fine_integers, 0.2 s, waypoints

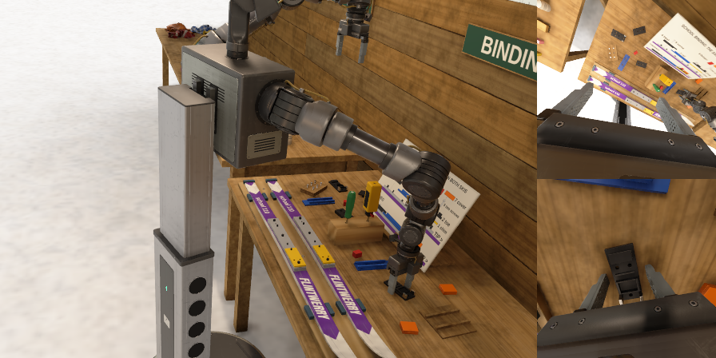R 420 -458 832, -1 -1 -100, 100 -5 0, 64. L 600 105 1429, 0 0 -100, 0 -100 0, 110. Base. Camera -748 -1282 1836, 54 72 -44, 82 -56 8
41954,-45792,83224,22743,21670,-112,6392,60048,10457,142950,-31412,-4,7,11000,0,0,0

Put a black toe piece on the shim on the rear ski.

41888,-45872,83345,22734,21671,-104,3397,60108,10474,142876,-31415,-11,-1,11000,-1,0,0
